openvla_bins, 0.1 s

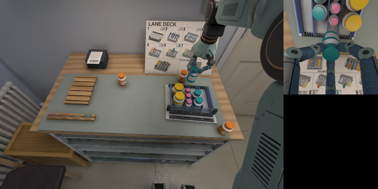R 250 -119 650, -1 59 81, -86 -42 29, 28, tips 0 -21 146, 19 11 146, -19 11 146. Base. Head 3 54. Camera 1512, 0 -59 -81

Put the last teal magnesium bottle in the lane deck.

135 135 134 128 125 126 23 128 128 128 128 128 128 128 128 128 128 128 128 128 128
